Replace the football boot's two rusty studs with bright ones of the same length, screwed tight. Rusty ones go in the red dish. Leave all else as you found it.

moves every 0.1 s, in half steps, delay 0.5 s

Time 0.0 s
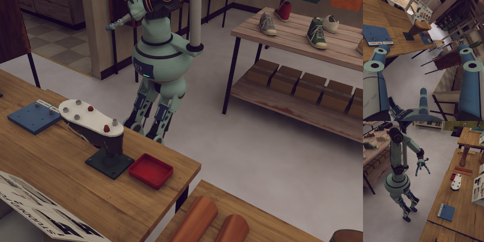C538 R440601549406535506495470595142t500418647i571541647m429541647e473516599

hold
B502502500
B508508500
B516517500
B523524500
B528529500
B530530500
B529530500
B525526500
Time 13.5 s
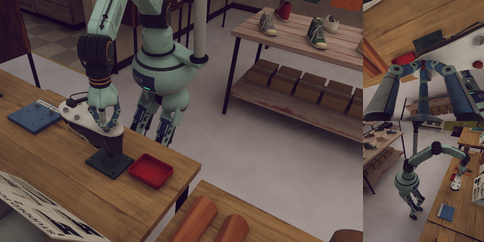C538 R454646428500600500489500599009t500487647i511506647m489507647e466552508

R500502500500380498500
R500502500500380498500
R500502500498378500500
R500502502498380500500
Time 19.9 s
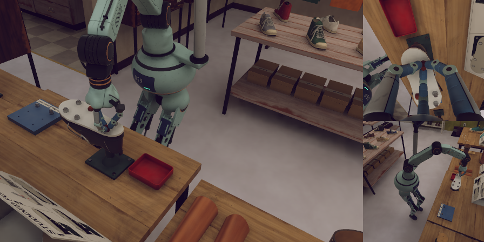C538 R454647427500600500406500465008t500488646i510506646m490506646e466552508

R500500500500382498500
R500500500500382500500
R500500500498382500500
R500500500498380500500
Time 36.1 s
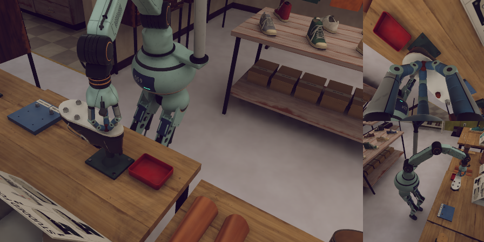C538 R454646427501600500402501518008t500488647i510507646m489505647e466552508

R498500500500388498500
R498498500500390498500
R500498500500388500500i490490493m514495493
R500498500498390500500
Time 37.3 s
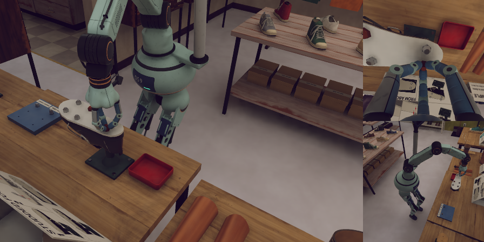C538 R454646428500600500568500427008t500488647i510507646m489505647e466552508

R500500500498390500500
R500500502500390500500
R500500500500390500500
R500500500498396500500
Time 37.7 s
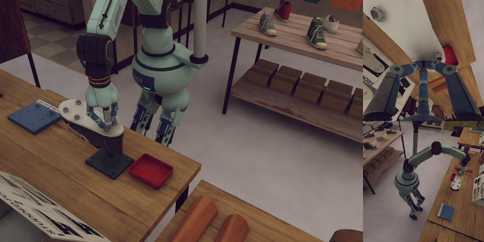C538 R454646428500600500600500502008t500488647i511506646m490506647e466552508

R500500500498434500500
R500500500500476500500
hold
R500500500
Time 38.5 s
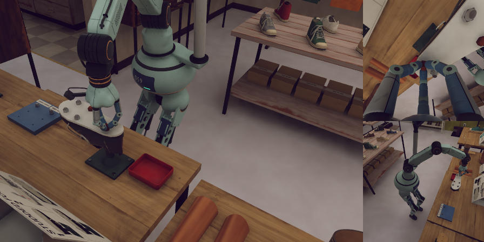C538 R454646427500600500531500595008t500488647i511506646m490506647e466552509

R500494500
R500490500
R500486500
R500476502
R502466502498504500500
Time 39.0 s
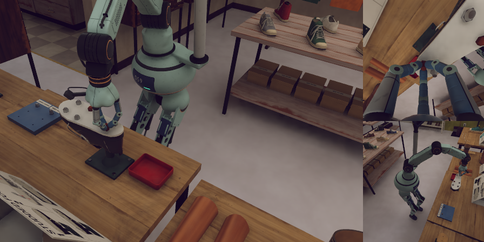C538 R454645427500600500532500595008t500488647i511506646m490506647e466552509

R506458500486516499500
R514456501474532497500
R528458501466554491500
R544466498465572483500
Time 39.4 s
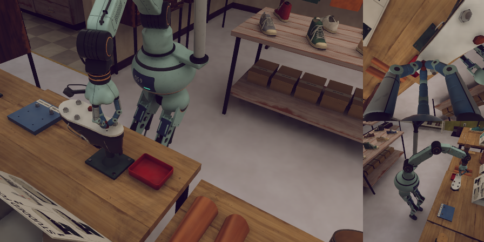C538 R454643427500600500532500595008t500488647i511506646m490506647e466551509

R556476494469582475500
R562486492471588467500
R564496492475588461500
R564504492480588457500
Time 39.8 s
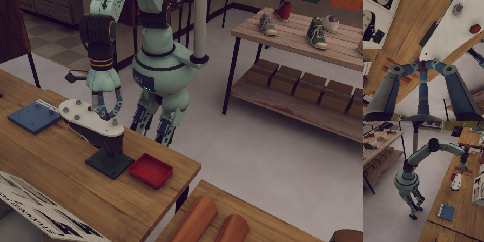C538 R457634427500599486548512587008t500488647i511506646m490506647e467544516

R558514492484586451500
R552524492486586447500
R542536492490584446500i488493493m513494492
R536544493492582444500
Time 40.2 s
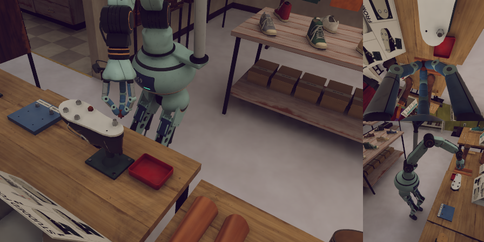C538 R469629425503592462592513538008t500488647i511506646m490506646e471533527

R528548495494580442500
R526554495496580440500
R522558495498578440500
R518562497498578438500
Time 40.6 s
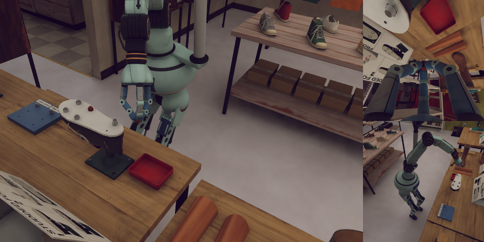C538 R482632422506585447594478475008t500488647i511506646m490506646e475531529

R514566497498578436500
R514568497498576434500
R512572496500572434500
R508570496502570436500
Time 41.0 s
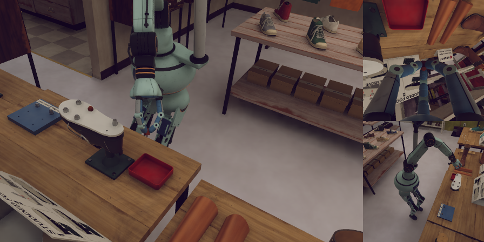C538 R488643421508579439547443433008t500488647i511506646m490506646e477534524

R504564496502562442500
R502554498500552452500
R500540500499538464500
R500526500501524476500
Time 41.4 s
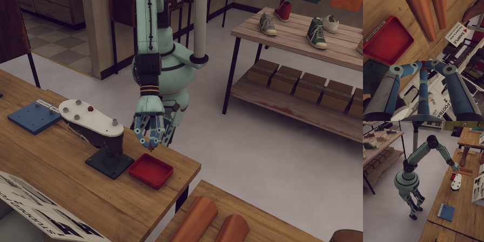C538 R491658420508574433474437427008t500488647i511506646m490506646e478541516

R500514500500512488500
hold
hold
hold
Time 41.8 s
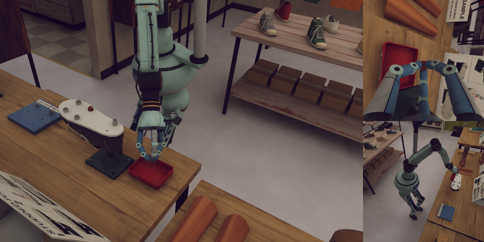C538 R492671419508571430425458449008t500488647i511506646m490506646e479551508

R500506498
R502516494i489493494m512494493
R502528490500500502500
R503538486
R502544488
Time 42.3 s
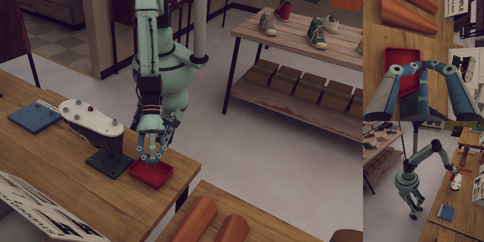C538 R492673419508570429418464456008t500488647i511506646m490506646e479553506

R502544492
R502532496
R500520498t500507497i492495496m509495496
Rt500502499i497498499m503498499
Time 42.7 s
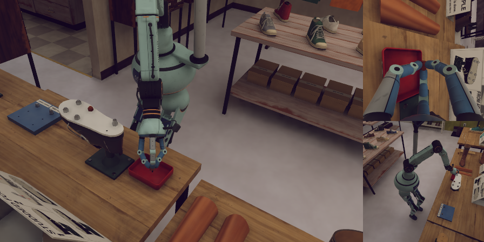C538 R492678417507570429418464455008t500488647i511506647m490506646e480556504

R500502500t500499500i501500500m499501500
Rt500497500i503501500m498502500
R500500500t500495499i504502499m496503499
Rt500489499i510506499m490506499
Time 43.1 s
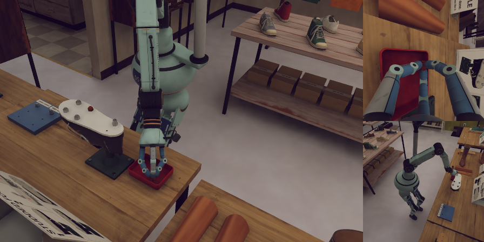C538 R492686416507570429418464455008t500488647i511506647m490506646e481563499

Rt500491500i508505500m492504500
Ri505504500
Rt500499500
hold
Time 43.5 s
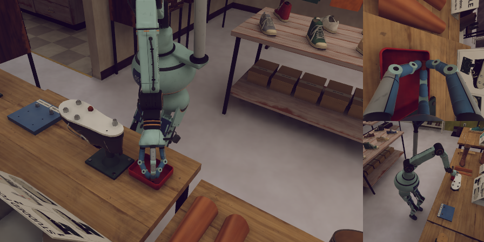C538 R492687416507570429418464455013t500486647i513507647m488507647e481564499

hold
R500482502504498500500
R500460504506496502500
R498434508510496504500
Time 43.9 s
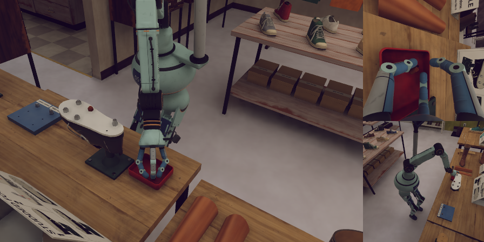C538 R492687416507570429418464455031t500477646i520512646m480512646e481564499

R496410512512494504500
R489386520514490507500
R483372527516488509500
R473364539516486513500
R460372551513484516500
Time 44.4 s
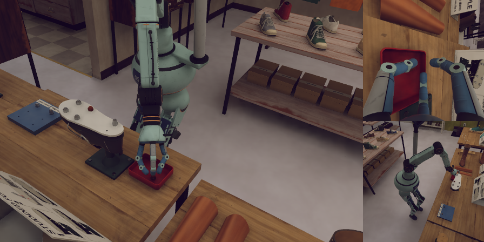C538 R492681416508573432419464453031t500477646i520512646m480512647e480561501

R442394566507478522500
R423416579501474528500
R407438589499470534500
R397458592501466540500
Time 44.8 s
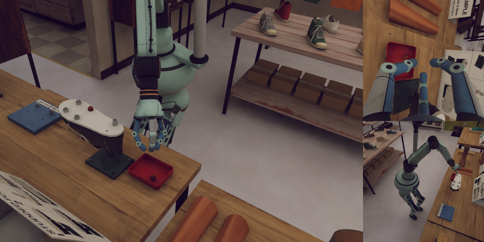C538 R489656421508579440425465444031t500477646i520512646m480512647e478543514

R391476588504462544500
R385486586508458548500
R379492586510456550500
R379496584514458551500
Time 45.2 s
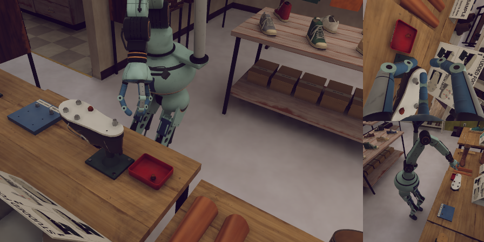C538 R476634436503582443443454432031t500477646i520512646m480512647e474527536

R375502582518456553500
R375508580522454551500
R373516577528454547500
R371524575532454543500
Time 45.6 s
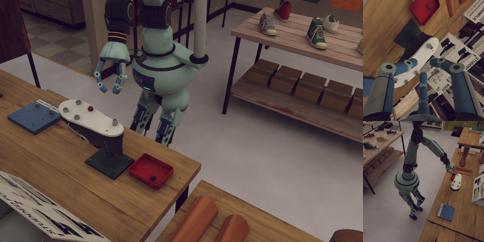C538 R453629456492583445482444419031t500477646i520512646m480512647e471520553

R371536569537454537500
R376546562539454529500
R380566554543454520500
R388582542544458508500
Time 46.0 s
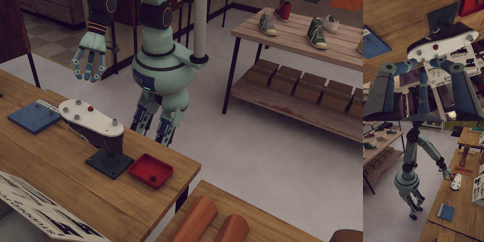C538 R427630474478585452529459414031t500477646i520512646m480512647e470518562

R403602533542462494500
R423614523539468483500
R447612514531478477500
R470598507525488477500
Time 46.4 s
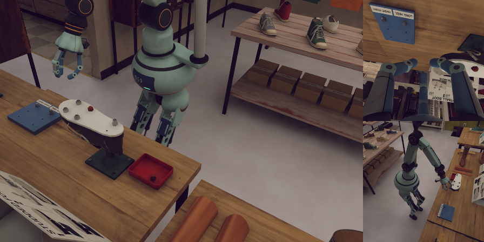C538 R401638488472590467565492424031t500477646i520512646m480512647e462520558

R486570503517496483500
R494546500510500488500
R498522500506500494500
hold
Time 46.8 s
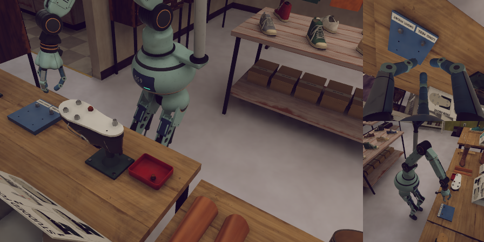C538 R383661496486598489583505444031t500477646i520512646m480512647e441533543

R502500500
hold
hold
hold
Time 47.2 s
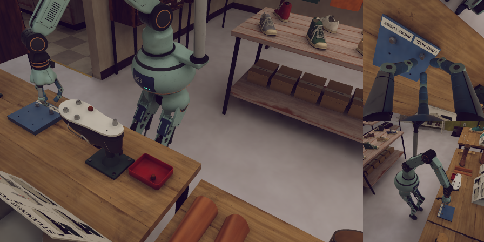C538 R380674497499600500585500447031t500477646i520512646m480512647e428548535

R496510498
R494524498498498500500
R494542498
R496550498
R498544500
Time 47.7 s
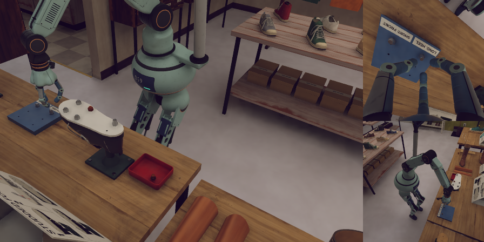C538 R380675497500600500585501447031t500477646i520512646m480512647e428549534

R500532500500500500500t500504500i497498500m504498500
R500516500
Rt500504500i497498500m504498500
Rt500504500i496498500m504498500
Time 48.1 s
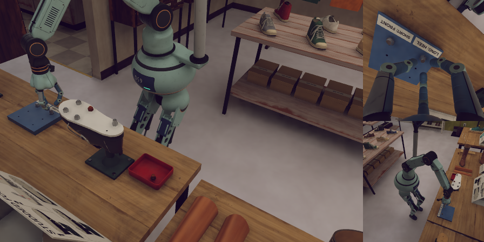C538 R379680496500600500585500448031t500477646i520512646m480512647e426552533

Rt500504500i496498500m504498500
Rt500504500i496498500m504497500
Rt500504500i496497500m505497500
Rt500504500i496497500m505497500
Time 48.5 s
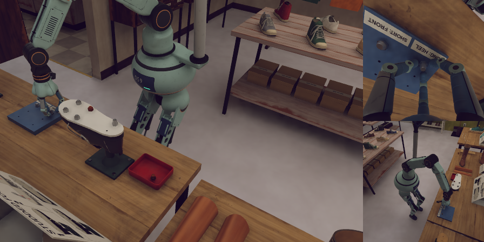C538 R379687496500600500585500448026t500480646i519511646m482510647e423557531

Rt500502500i496497500m505497500
Ri498499499m503499498
Rt500505497i494497496m506496495
Rt500508496i490494494m510494493
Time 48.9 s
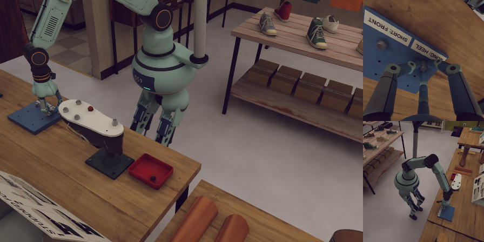C538 R379687496500600500585500448017t500484646i515509646m486508647e423556531

Rt500509496i489494494m511494494
Rt500508496i490494494
hold
hold
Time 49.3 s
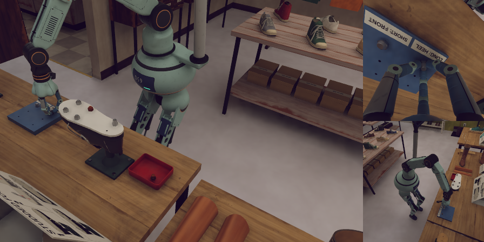C538 R379687496500600500585500448012t500486647i513507647m489506648e423556531

R500496500
R500488500
R500476500
R500464500
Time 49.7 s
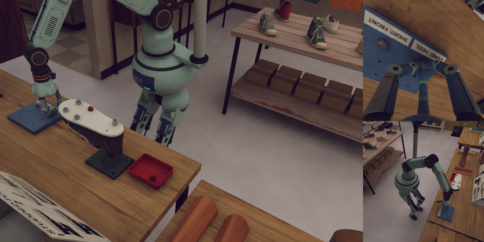C538 R379687496500600500585500448010t500487646i512507646m490506646e423556531

R502446500494498508500
R504428500487498516500
R512404496481496523500
R520386489477490529500
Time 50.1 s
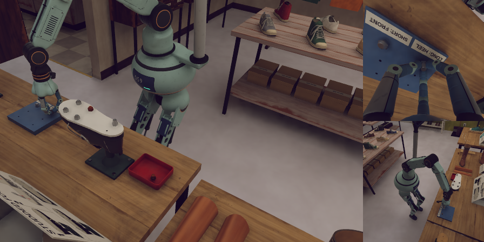C538 R379686496500600500585500448010t500487646i512507646m490506646e424556531

R533376479477482531500
R545380470477476531500
R558392456479468527500
R568402442483462525500
